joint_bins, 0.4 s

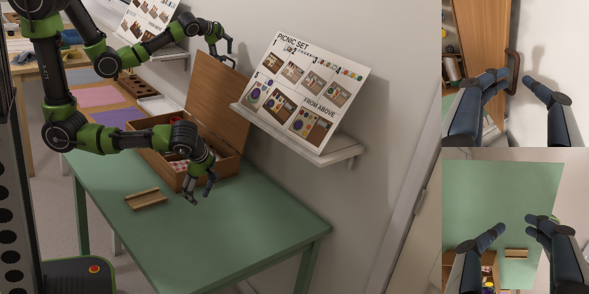R joints 26 -1 104 31 -78 128, 484 -351 231, 0 0 -100, -90 -45 0, 32, tips 0 -25 145, 12 24 147, -12 24 146. L joints 5 20 101 -20 -47 -162, 737 323 451, 55 19 -81, 76 27 59, 22, tips 0 20 145, 12 -19 147, -12 -19 147. Torso joints 808. Base. Camera 193 -1399 1027, 27 83 -49, 96 -26 9

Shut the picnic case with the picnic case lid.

128 128 128 128 128 128 66 128 128 128 128 128 128 128 128 128 129 129 121 127 134 130 44 128 128 128 128 128 128 128 128 128 128 128 128 128
